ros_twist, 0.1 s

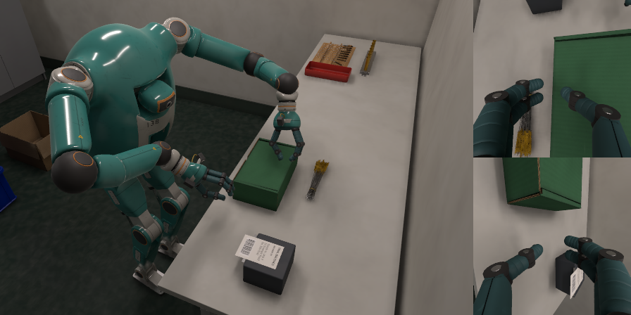R 468 -112 97, 76 29 -58, 58 10 81, 30, tips 0 -22 145, 12 25 147, -12 26 147. L 577 102 139, 27 -47 -84, -96 -12 -25, 24, tips 0 21 145, 12 -20 146, -12 -20 146. Base. Camera 900 -790 894, -39 67 -63, 87 50 0

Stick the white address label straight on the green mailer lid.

right_twist: {linear: {x: 0.134, y: -0.250, z: 0.000}, angular: {x: 0.20, y: -0.53, z: 0.19}}
right_gripper: {position: 0.027}
right_thumb: {thumb_x: 0.000, thumb_y: 0.000, thumb_z: 0.000}
right_index: {index_x: 0.000, index_y: -0.045, index_z: 0.000}
right_middle: {middle_x: 0.000, middle_y: -0.056, middle_z: 0.000}
left_twist: {linear: {x: -0.011, y: 0.006, z: 0.021}, angular: {x: 0.04, y: -0.11, z: 0.01}}
left_gripper: {position: 0.020}
left_thumb: {thumb_x: 0.000, thumb_y: -0.028, thumb_z: -0.010}
left_index: {index_x: 0.000, index_y: 0.007, index_z: -0.010}
left_middle: {middle_x: 0.000, middle_y: 0.007, middle_z: -0.010}
cmd_vel: {linear: {x: 0.000, y: 0.000}, angular: {z: 0.00}}
